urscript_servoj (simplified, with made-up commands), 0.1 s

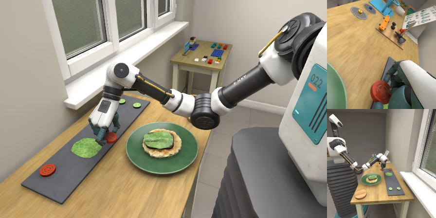R joints 28 18 95 54 -102 -53, 502 -235 87, 1 1 -100, 36 93 1, 25, tips 16 19 106, 16 75 108, 6 44 71, -10 40 63, -21 39 57. Torso joints 424. Base. Camera 318 292 582, 1 -82 -57, -100 -2 2
servoj([0.4829, 0.3165, 1.6525, 0.9382, -1.7842, -0.9330])
rq_move(188)
set_thumb([0.016, 0.019, 0.106])
set_index([0.016, 0.075, 0.108])
set_middle([0.006, 0.044, 0.071])
set_ring([-0.010, 0.040, 0.063])
set_little([-0.021, 0.039, 0.057])
set_torso([0.424])
set_base([0.000, 0.000, 0.0000])

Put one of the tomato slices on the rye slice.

servoj([0.3500, 0.4648, 1.8084, 1.1199, -1.7793, -0.9089])
rq_move(192)
set_thumb([0.017, 0.020, 0.106])
set_index([0.017, 0.074, 0.107])
